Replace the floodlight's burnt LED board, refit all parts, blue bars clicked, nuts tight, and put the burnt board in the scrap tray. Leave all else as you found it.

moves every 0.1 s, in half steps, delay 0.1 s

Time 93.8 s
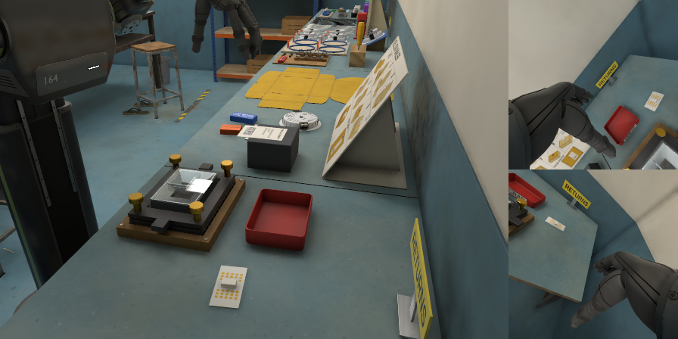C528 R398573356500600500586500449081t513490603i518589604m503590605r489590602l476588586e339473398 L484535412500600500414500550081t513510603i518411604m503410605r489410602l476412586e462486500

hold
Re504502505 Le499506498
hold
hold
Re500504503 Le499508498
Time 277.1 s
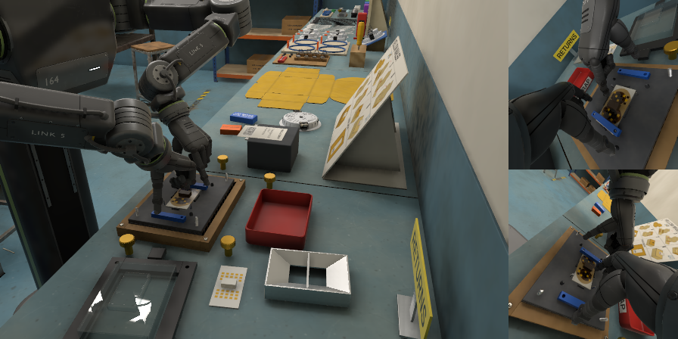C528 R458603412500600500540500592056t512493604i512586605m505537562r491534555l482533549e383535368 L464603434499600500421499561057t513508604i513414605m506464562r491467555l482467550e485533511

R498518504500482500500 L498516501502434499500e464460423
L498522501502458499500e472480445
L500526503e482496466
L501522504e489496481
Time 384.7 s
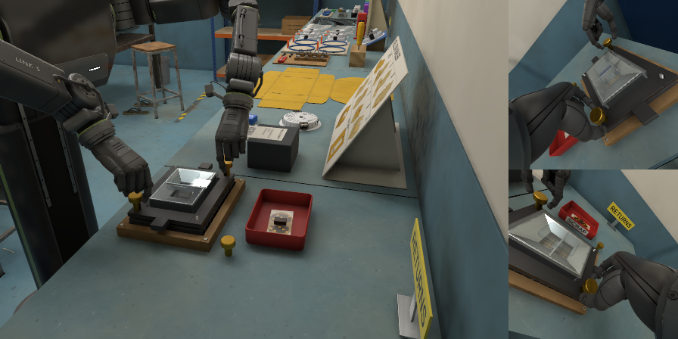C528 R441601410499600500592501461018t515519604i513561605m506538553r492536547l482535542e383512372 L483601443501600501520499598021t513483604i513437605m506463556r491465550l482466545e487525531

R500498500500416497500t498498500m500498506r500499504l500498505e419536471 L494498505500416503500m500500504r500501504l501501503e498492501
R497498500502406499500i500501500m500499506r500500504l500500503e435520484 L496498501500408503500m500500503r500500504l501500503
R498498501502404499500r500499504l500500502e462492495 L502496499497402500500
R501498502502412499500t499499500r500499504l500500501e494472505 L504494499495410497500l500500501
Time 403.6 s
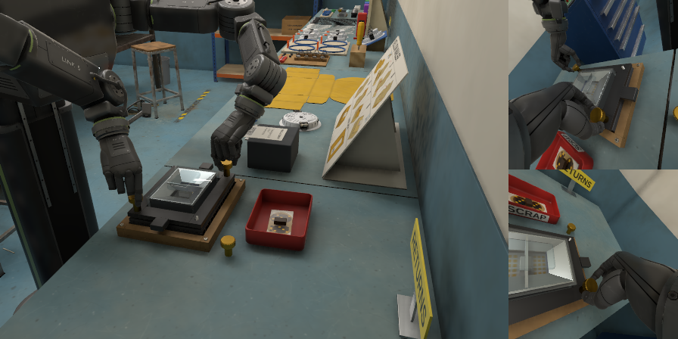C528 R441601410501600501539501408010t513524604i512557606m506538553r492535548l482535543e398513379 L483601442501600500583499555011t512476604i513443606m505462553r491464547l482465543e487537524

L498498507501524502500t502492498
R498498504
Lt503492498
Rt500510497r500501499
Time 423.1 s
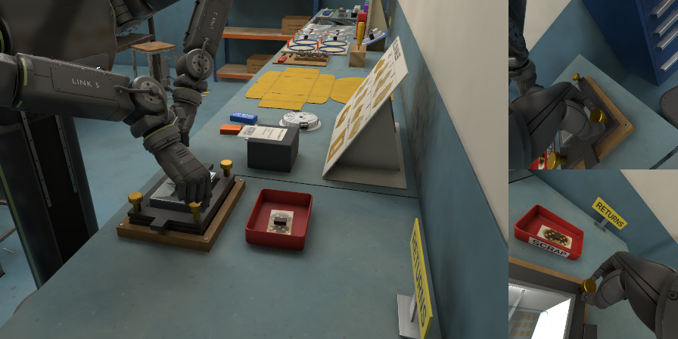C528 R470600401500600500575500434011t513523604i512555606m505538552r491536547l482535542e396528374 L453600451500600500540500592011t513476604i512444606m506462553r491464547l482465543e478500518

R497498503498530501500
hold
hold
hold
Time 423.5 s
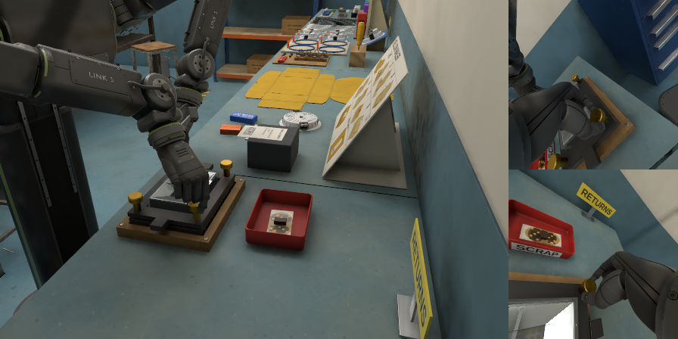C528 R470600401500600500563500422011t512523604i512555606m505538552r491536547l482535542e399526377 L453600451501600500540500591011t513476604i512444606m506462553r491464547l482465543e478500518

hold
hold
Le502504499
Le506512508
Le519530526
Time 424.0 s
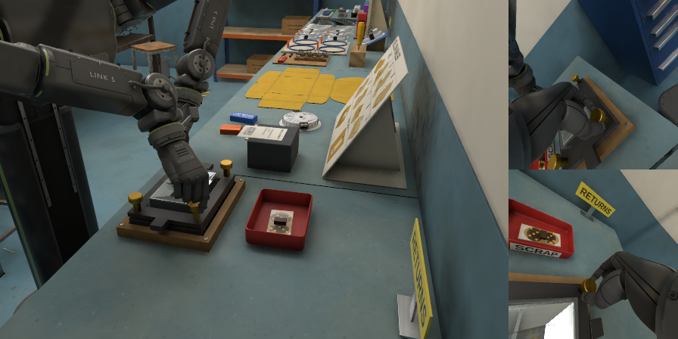C528 R470600401500600500563500422011t513523604i512555606m505538552r491536547l482535542e399526377 L453600451501600500540500592011t513476604i512444606m506462553r491464547l482465543e479501519

Le531558547
Lt499487496i503518494e540590563
Le540610573
Le533618574
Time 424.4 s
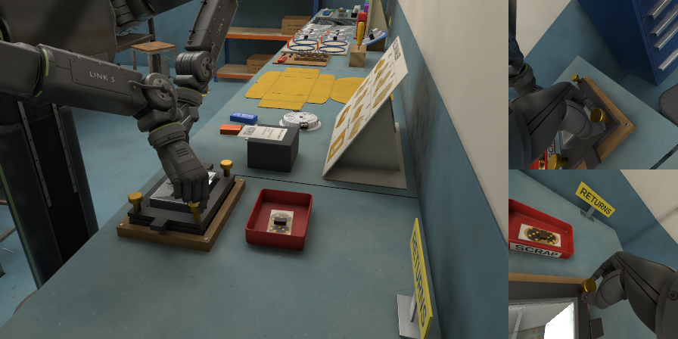C528 R470600401500600500563500422011t513523604i512555606m505538552r491536547l482535542e399526377 L453600451501600500540500592011t514477604i513444606m506462553r491464547l482465543e483508525

Le519592551
hold
hold
hold
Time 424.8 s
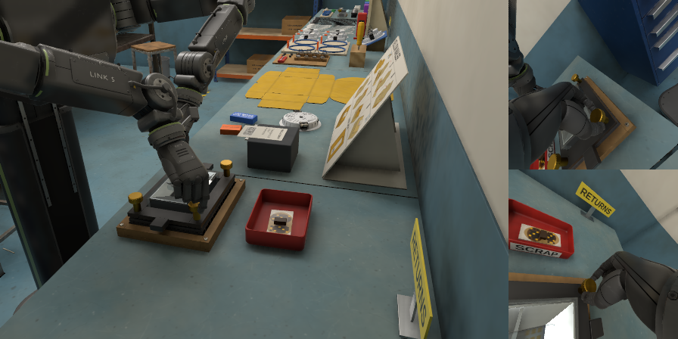C528 R470600401500600500563500422011t513523604i512555606m505538552r491536547l482535542e399526377 L453600451501600500540500592011t513477604i513444606m506462553r491464547l482465543e487524534

hold
R498498504500524500500e524480519 L498500504501530502500
R498498504500550500500e549462543 L501500504503562500500
R498498504500574500500e568442566 L500498503501594502500
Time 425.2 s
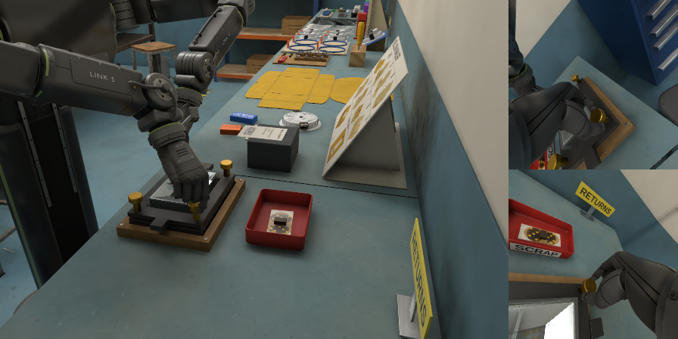C528 R470600401500600500561500421011t513523604i512556606m505538552r491536547l482535542e400525377 L453600451501600500543500590011t512476604i513444606m506462553r491464547l482465543e487524535

R500498503500586500500e576442582 L498498504500610503500
R500498503498584501500e569448583 L498498504501610504500
R500498503498574501500e557462575 L498498504500596503500t501489497
R500498503498550501500 L497498503500564503500
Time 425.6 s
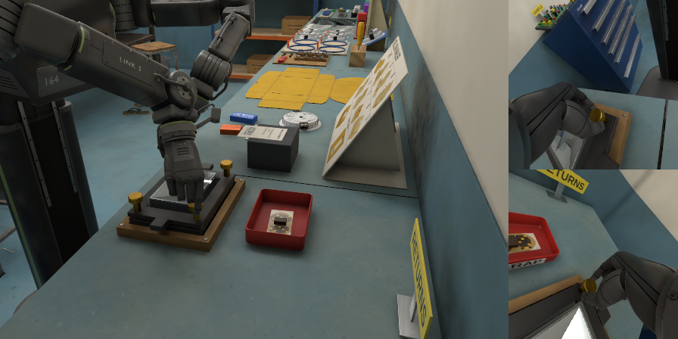C528 R470600401500600500516500401011t513523604i512556606m505538552r491536547l482535542e413514392 L454600451500600500588500547010t512475604i513443606m506462553r491464547l482465543e488534528

hold
hold
hold
L498498504
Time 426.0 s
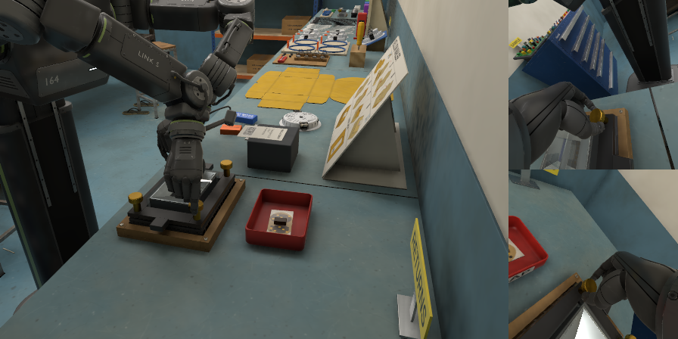C528 R470600401500600500499500400011t512523604i512556606m505538552r491536547l482535542e416513395 L453600451499600500596501528011t512476604i513444606m506462553r491464547l482465543e487536525

hold
L500498503500500500500
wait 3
R497498503502494499500t502508498i502490497 L498498504502492499500t501493498i501511497
R498498504500482497500t500501500i500498500 L498498504503482500500t500499500i500502500
R498498501499454498500t500499500i500501500 L498498504503454500500t500501500i500499500
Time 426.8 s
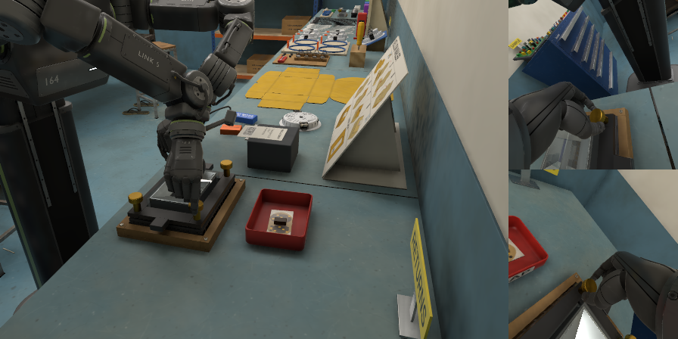C528 R470600401500600500500500400011t512523604i512556606m505538552r491536547l482535542e416513395 L453600451499600499596501528011t512476604i513444606m506462553r491464547l482465543e487536525

R500498503500424500500t500499500i500501500 L498498504503424500500t500502500i500499500e502472546
R498498501500404500500t499498500i500501500e452494452 L500500503502402499500t501502500i501499500
R497498503500396500500t499497500i500502500e433516429 L498500501502394499500t500503500i500499500
R496500501502396499500t500494500i501506500m500499503r500499502l500499502e420542416 L497498500500394500500t500505500i500496499m500501503r500500501l500501502e493424516
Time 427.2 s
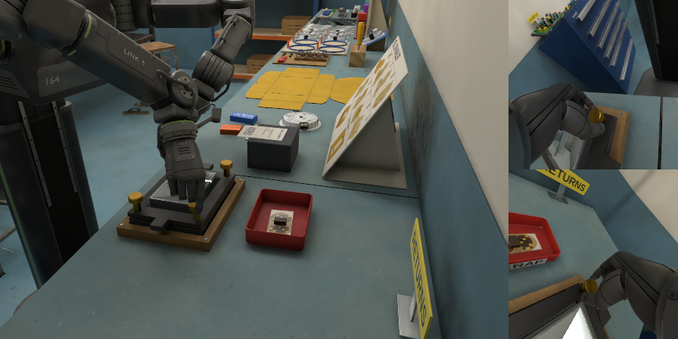C528 R471600401500600500542500409015t512521604i512559606m505538552r491536547l482535542e408512387 L454601452500600501575499566015t512479604i513439606m506462553r491464547l482465543e487529533

R497500500502398499500t500495500m500498506r500498503e413558414 L496498501498400501500m500501506r501503503l500501503e495464519
R499498498500402497500i500502499m500499507r500498505l501498505e413564424 L493496501497406503500t501504500m500501506r500501505l501502503e500528534
R499496498500402497500m500500505r500500504l500500503 L494498502498404501500i500500499m499500505r500501503l501501504
R497498500499394498500t501500500m500500504r500500502l500500502e429536455 L500498500497390500500i500501500m499500503r500500502
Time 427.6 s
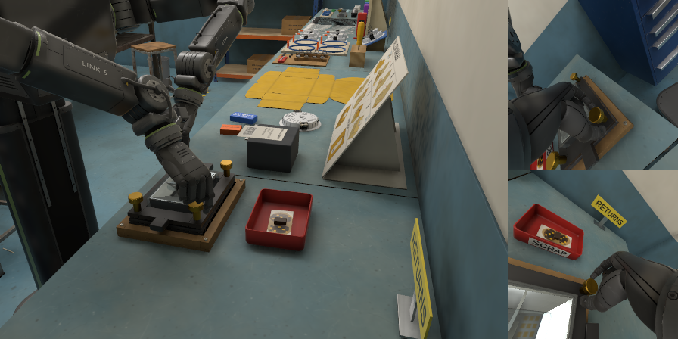C528 R470600401499600500582501442021t512516604i513564606m505536558r492534550l482534545e397518377 L453601452500600502534498594021t512483604i513436605m506464558r492466550l482466545e487525535

R497500500500384500500m500500503r500500502l500500501e442526468 L503496497496380498500m500500502r500500502l500500503
R496500498502386499500l500500501 L502494496496382498500m500500502e500556453
R499498496503394497500r500500502l500500501e477514488 L500496497496392498500r500500502e499530430
R502496496502404496500r500500502l500500501e484542487 L499496498499400498500r500500502l500500501e499488402
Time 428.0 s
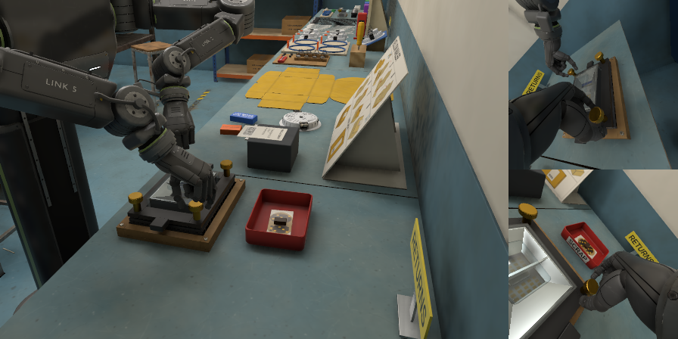C528 R470601402498600499600502502021t513516604i512563605m505536562r492534553l482534548e387523371 L453601452499600501471499596022t513484604i513437605m505464562r492466553l482467549e488538535

R503496497500402497500l500500501 L496500498500398500500e485412364
R502498499500394497500 L496500498502394499500e458348324
R498498501502382499500l501500501 L500500500503382497500e422324310
R497496503503370497500 L505498503505370496500e397348323
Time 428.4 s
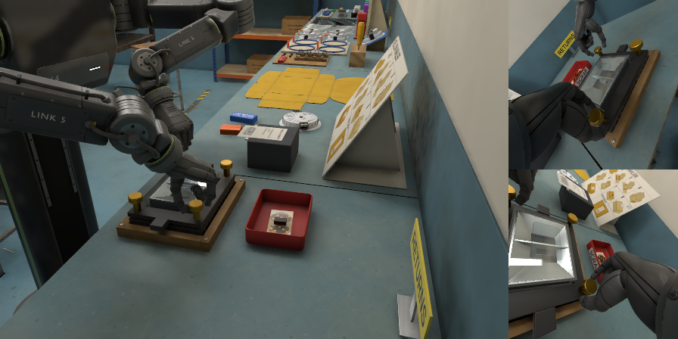C528 R470601401498600498583502556021t513516604i512563605m505536562r492534555l481534549e385531369 L452601451497600499423499564022t513484604i513437605m505464562r492466555l482467550e486528516

R498496507504368499500 L507496505503368495500e395394358
R499496506503378497500l500499501 L504494505502378496500e411434397
R501498507502406499500 L501496504500406497500e439466433
R499498506500442500500 L500496503502442499500
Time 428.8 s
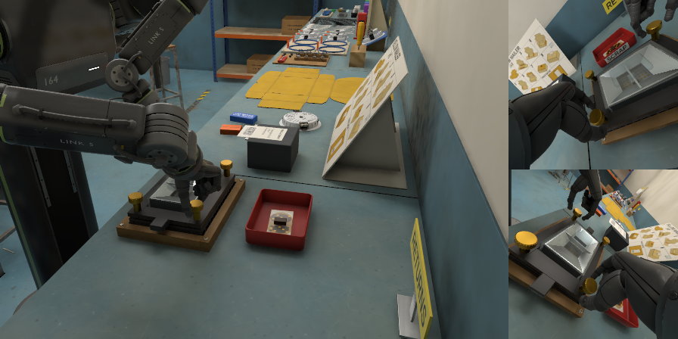C528 R470600401500600500525500597021t513516604i512563605m505536562r492534555l482533549e395540374 L453601451500600499400500497022t513484604i513437605m505464562r492466555l482467550e470508491

hold
hold
hold
hold
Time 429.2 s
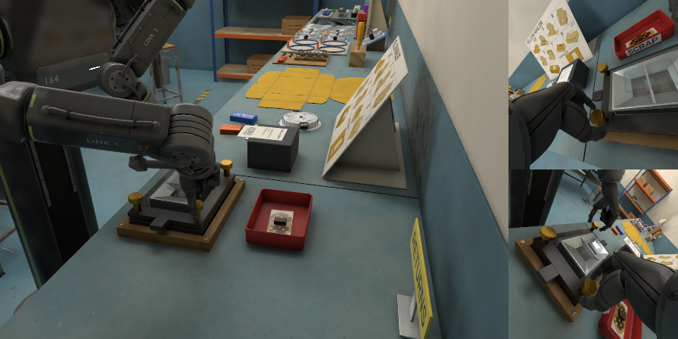C528 R470600401500600501499499600021t513516604i512563605m505536562r492534555l482533550e401541378 L453600451500600500404500472022t513484604i513437605m505464562r492466555l482467550e466506486

hold
hold
R501498502
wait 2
R500500503
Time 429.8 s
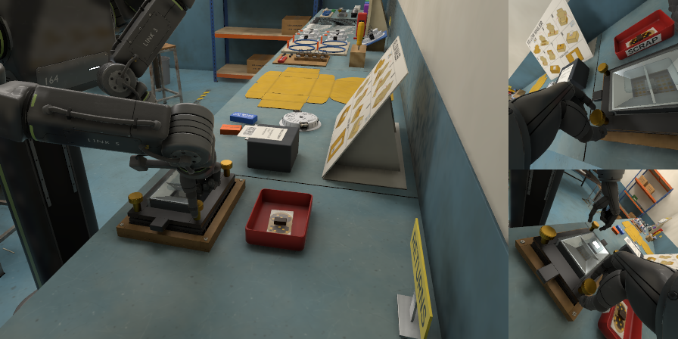C528 R470600401500600500500500600021t513516604i512563605m505536562r492534555l482533550e401541378 L453600451500600500404500472022t513484604i513437605m505464562r492466555l482467550e466506486

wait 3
R498498504500504500500t500505500i500496500 L500500503500504500500t500495500i500505500
R498498504500508500500 L500500503500506500500
Rt500505500i500496500 L500500503500506500500i500505500
R500498503t500504500i500496500 Lt500496500i500505500
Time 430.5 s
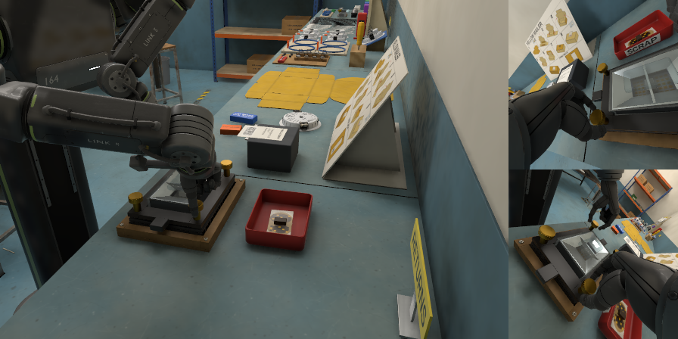C528 R470600401500600500501500600016t513519604i512560605m505536562r492534555l482533550e401541378 L453600451500600500404500473017t513481604i513440605m505464562r492466555l482467550e466506486

R500498503500504500500t500504500i500496500 L500498503500504500500i500505500
R500498503500512500500t500499500i500496500 L500498503500512500500t500501500i500505500e508504509
R500498503499540498500t500501500i500499500e473488481 L500500503500540500500t500498499i500503499
R500498503499574498500t500507499i501495499r500500499l500500499 L500500503498574501500t501491498i501507498m500500498r500500499l501500499
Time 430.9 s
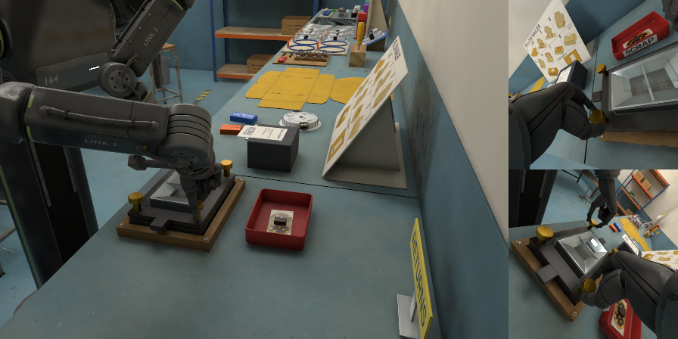C528 R471600401499600500507500600013t513521605i512557605m505536562r492534555l482533550e399541377 L453600451500600500402500478014t513480605i513444606m505464562r492466555l482467550e467506487

R498498501499606498500t501514496i502490497m500500498r500500497l501500498 L500498503500608500500t501485496i502512496m500500497r500500497l501500498
R497498503500626500500t502516495i502486496m500500497e425456461 L497498503500626500500t500484496i502513496e546490577
R498498504502624499500l501501498 L497498503500624500500t500484496m500500497l501500498e562514599
R498498507502614499500i502486496m500500497r500500498l501500498 L498498504498612501500i502513496r500500498l501500498e567530611
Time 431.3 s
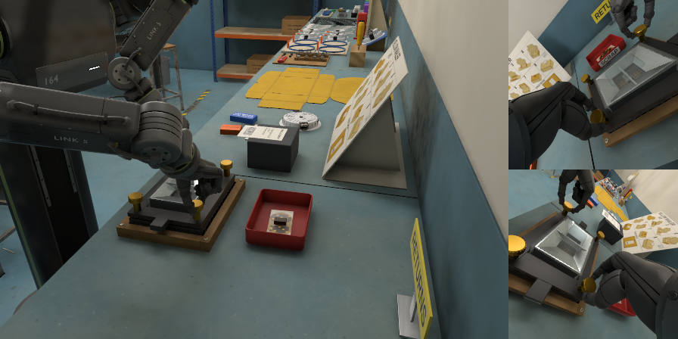C528 R471601401499600498554502584010t511524604i513556605m505536560r492534553l482533548e390537371 L453600451500600500404500528012t513478604i513445605m505464560r492466553l482467548e470503493

R498496507503602497500t504514496r500500498 L498498504498602501500i502514496m500500497r500500498e562538615
R495496507502594499500m500500497r500500498l500500498e503430510 L499498506497594500500t501486496r500500498l500500498e554542614
R495498507502588499500t505516496i501488496r500500498l500500498e500478503 L499498506497590500500e545546611
R496498508502588499500e499518496 L499498506497588500500i502515495m500500497r500500498l500500498e533542602
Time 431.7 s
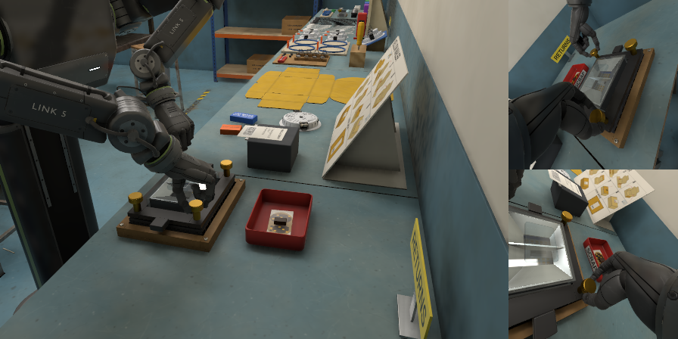C528 R471601401499600500595501531010t510523604i514555605m506536557r492534551l483533546e386523371 L453600451500600500444500583011t513477604i513444605m505463557r492466550l483467546e482510516

R498498507500600497500t507516496m500500498r500500498l500501498e510534499 L498498504500600500500e522530589
R499496506499620498500 L498500504501618502500e502488553
R502496506499628498500 L497500503500628503500
R502496506499628498500t507514496m500501498r500501499l500501499e575514537 L500498503497608503500t500489497m500499499r500499499l500499499
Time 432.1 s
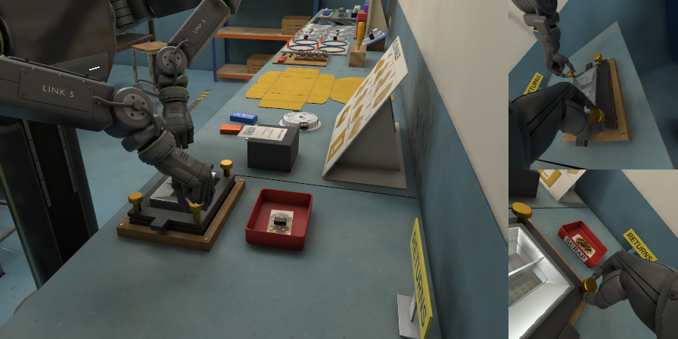C528 R470601401499600501598502482010t510524604i512556605m506536555r492534549l482534544e387526370 L453601451500600502491498600010t513476604i513443605m505463554r492467549l482467544e484513526

R502496506497610497500e577494542 L501496502496566501500
R502496506496574498500 Lt503488497m500499499
hold
Rr499501499 Lr500499499l500499499
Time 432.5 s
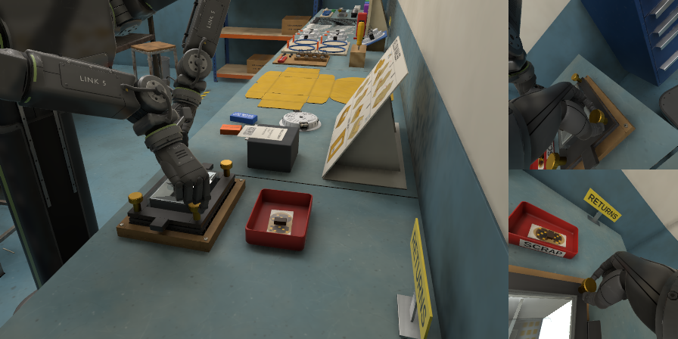C528 R470601401500600501567501426010t511524604i512556605m506537553r492535548l482535543e398527376 L453600451500600500539500592011t512477604i513444605m505462553r492466548l482466543e478500518

L500498503
hold
R502496506500500500500
hold
Rt508515495 Le503504503
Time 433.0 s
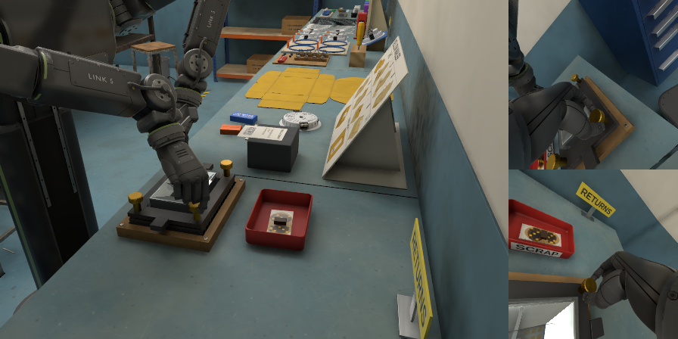C528 R470601401500600500563500423010t511524604i512556605m506537553r491536547l482535543e399527377 L453600451500600500539500592011t512477604i513444605m505462553r492465547l482465543e478500518

Le509512511
Le520532527
Le531560547
Le539590566
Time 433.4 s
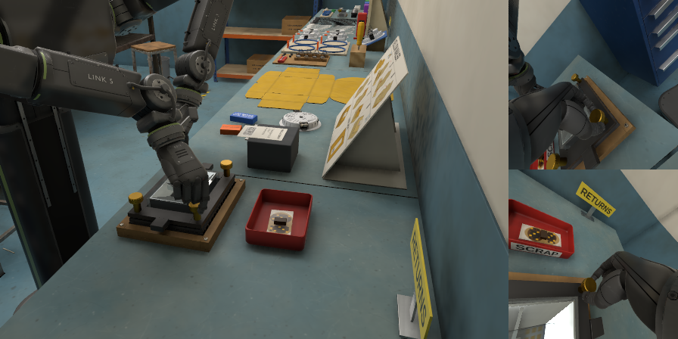C528 R470601401500600500563500423010t512524604i512556605m506537553r491536547l482535543e399527377 L453600451500600500539500592011t513477604i513444605m505462553r492465547l482465543e480502520

Le539608575
Rt506513496 Le532612572
hold
Le509546526
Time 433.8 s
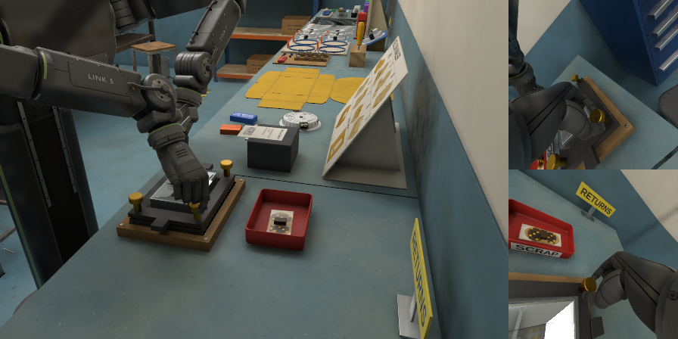C528 R470601401500600500563500422010t513524604i512557605m506537553r491536547l482535543e399527377 L453600451500600500539500592011t513477604i513444605m505462553r492465547l482465543e486518531

hold
hold
hold
hold
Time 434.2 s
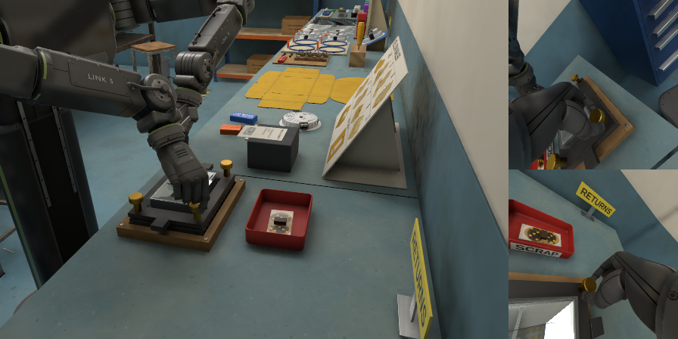C528 R470601401500600500563500422010t513524604i512557605m506537553r491536547l482535543e399527377 L453600451500600500539500592011t513476604i513444605m505462553r492465547l482465543e487523535

R500498503
hold
hold
hold
R500498503
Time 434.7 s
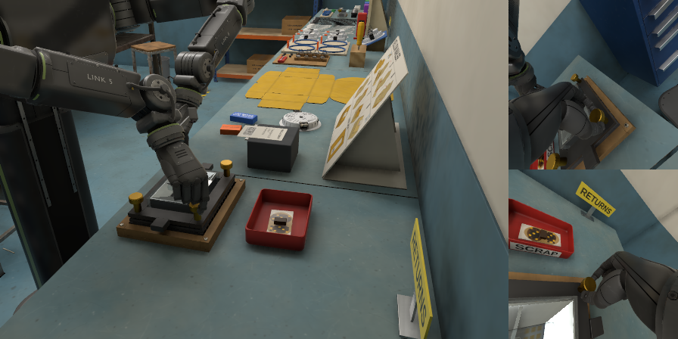C528 R470601401500600500563500423010t514524604i512556605m506537553r491536547l482535543e399527376 L453600451500600500539500592011t513476604i513443605m505462553r492465547l482465543e487524535

hold
hold
Rt502513496i502486496
hold
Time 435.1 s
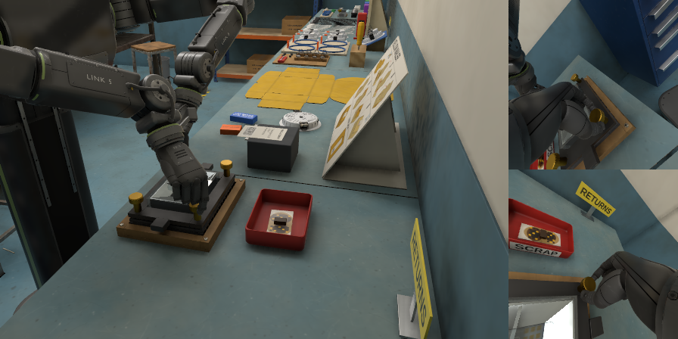C528 R470601400500600500563500423010t515524604i512556605m506537553r491536547l482535543e399527376 L453600451500600500539500592011t513476604i513443605m505462553r492465547l482465543e487524535

R502498506500496500500t501507498i501493498 L498500504500496500500t501494498i501508498
R504496507498490501500t501500500i500500501 L498498504500490500500t499500500i500501500
R505496509498472501500t501499500i500501500 L498500504500470500500t500501500i500499500
R504496507498444501500t501498500i500501500 L498500504500442500500t500502500i500499500
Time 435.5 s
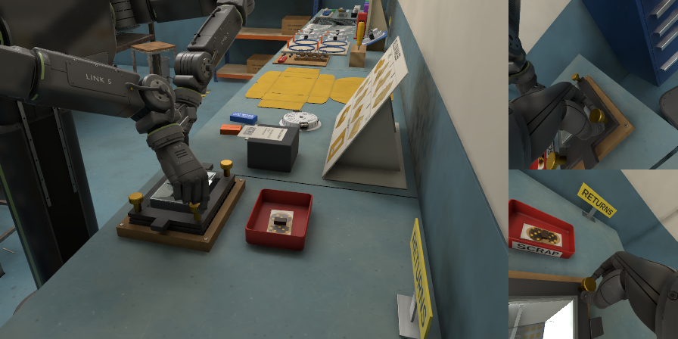C528 R470600401500600500566500425012t514523604i512558606m506537553r491536547l482535543e398527376 L453600451500600500536500593013t512477604i513442606m505462553r492465547l482465543e487524535

R501498504500416500500t500498500i500501499e453492474 L498500504500410500500t500502500i500499500
R497498500500392500500t500497500i500502500 L498498501499382498500t500503500i500499500
R497498500500380497500t499495500i500504500m500499504r500500502l500500502 L502496499497368497500t500506500i500498499m500501504r500501503l500501503
R497498500502378499500t499495500m500499506r500499503l500499503e455486480 L500496497496366498500i500498499m500500505e501542416
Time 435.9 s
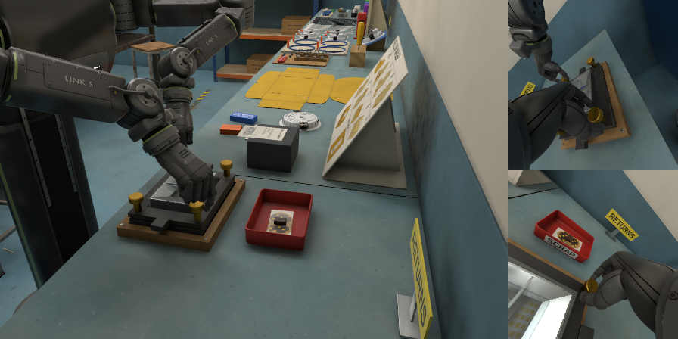C528 R470601402499600500593501464016t515521604i512561605m506537553r491536547l482535543e392526373 L453601452500600502486498599017t512479604i513438606m505462553r492465547l482465543e488533537

R497498500502382499500t498496500i500501500m500499507r501498504l500498505e478490492 L497496497497372500500m500500505r500501506l500502505e493466373
R502496496500394497500m500500505r500499505 L495498497497384500500i500500501m500500505l500501502e473380333
R505494496501402494500i501500500m500500503r500500503l500500502e489548493 L497498500500392497500i500501500m500501504l500500501e447338320
R503494497502400496500m500500502r500501503l501500501 L503498503502390496500m500501503r500500503l501500503e416338325
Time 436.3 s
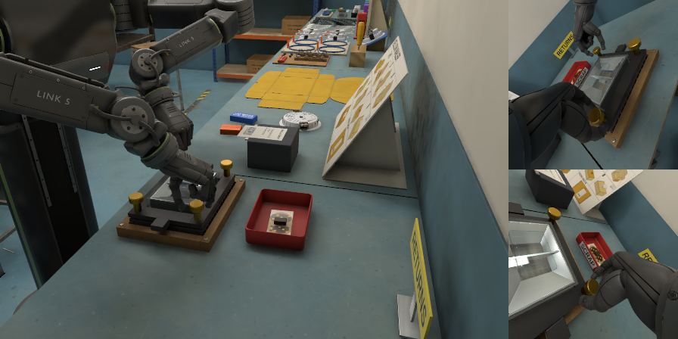C528 R470601401498600499596502529020t513516604i512563605m506536561r492534553l482533548e386524370 L452601451498600499424499565022t512484604i513436606m505463560r492466553l482467547e487532520

R499498498502388499500r500500502l501500501 L505498503505378496500m500500502e397368342
R497498503502378499500 L504496505503374497500e401410372
R499498506503370497500l500500501 L501496504503384497500e418446404
R501496507503376497500r500500501l500500501 L498496504502412499500e444472440
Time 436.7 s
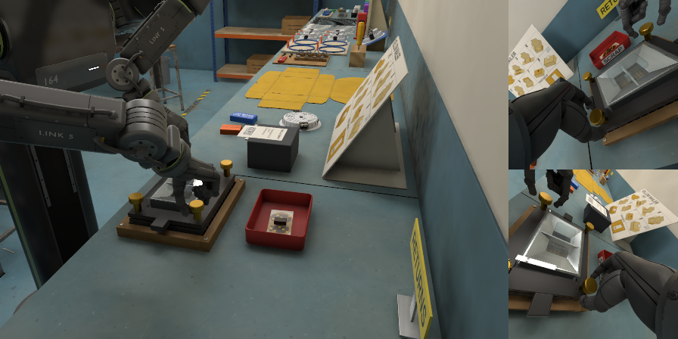C528 R470601401499600499552501585021t513516604i513563605m506536562r492534555l482533549e390538371 L453600451500600499400500495021t512484604i513437605m505463562r492466556l482467550e469507490

R501496507503390497500 L498498504502448499500
R499498506502420499500e566506541
R498498504500454500500
R497498503497480500500
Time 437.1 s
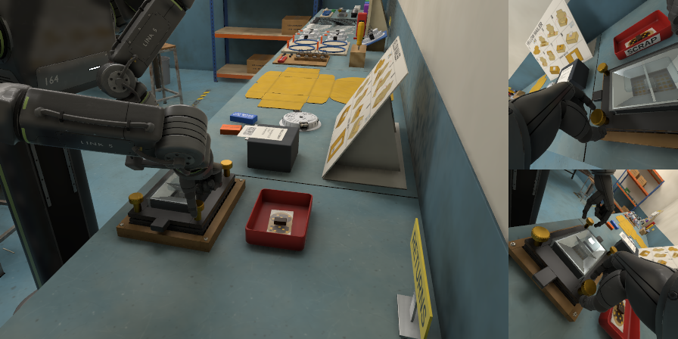C528 R471600401500600501503499600021t513516604i513563605m506536562r492534556l482533550e401541378 L453600451501600500404501472021t512484604i513437605m505463562r492466556l482467550e465506486

hold
R498498501
hold
hold
hold
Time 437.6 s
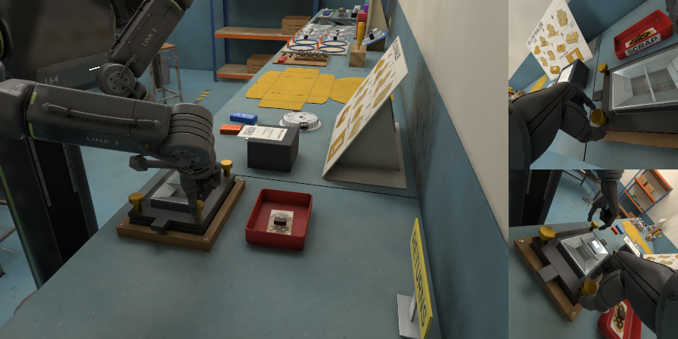C528 R471600401500600500500500600021t513516604i513563605m506536562r492534556l482533550e401540378 L453600451501600500404501472021t512484604i513437605m505463562r492466556l482467550e465506486

Re501506502 L500498503e499500506
Re501512502 Le498502510
R498496501e500516500 Le496504511
Re500520500 Le494504515
Re500522500 Le493506516
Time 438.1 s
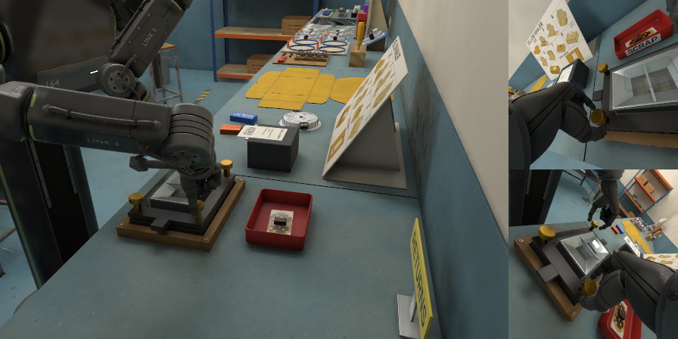C528 R471600401500600500500500600021t513516604i513563605m506536562r492534556l482533550e401541378 L453600451501600500404501472021t512484604i513437605m505463562r492466556l482467550e465506487

Re500526500 Le491508520
Re500528500 Le490510522
Re500526500 Le488510523
Re501520502 Le486512524
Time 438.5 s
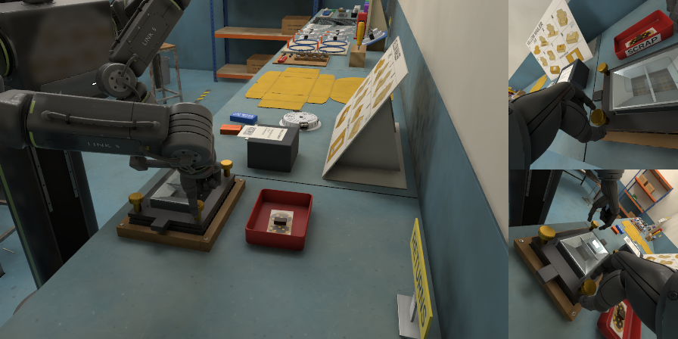C528 R471600401500600500500500600021t513516604i513563605m506536562r492534556l482533550e400546377 L453600451501600500404501472021t512484604i513437605m505463562r492466556l482467550e463508490

Re503512503 Le486512524
R498500504e504508505 Le488512523
Re505504506 Le488512520
Re504504507 Le488512517
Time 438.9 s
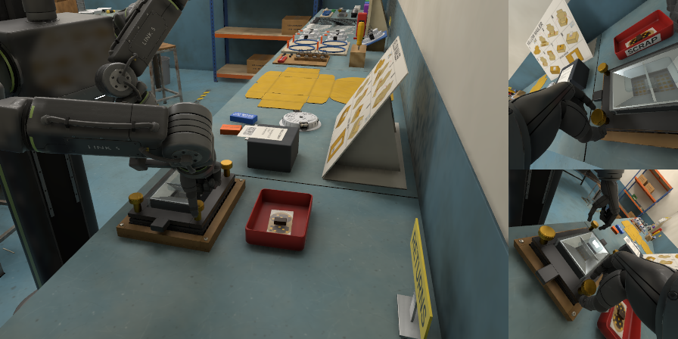C528 R471600401500600500500500600021t513516604i513563605m506536562r492534556l482533550e400548377 L453600451501600500404501472021t512484604i513437605m505463562r492466556l482467550e460509494

Re504502507 Le490510516
R498500501
R498500501e505502506 L498500501e495506507
hold
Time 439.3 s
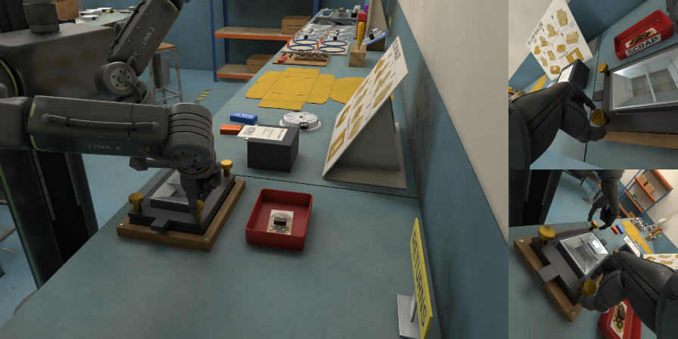C528 R471600401500600500500500600021t513516604i513563605m506536562r492534556l482533550e400548378 L453600451501600500404501472021t512484604i513437605m505463562r492466556l482467550e459510496

hold
hold
L500500503
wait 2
R500500503500504500500t500504500i500495500 L501500502498504501500t501496500i500504500e498496501
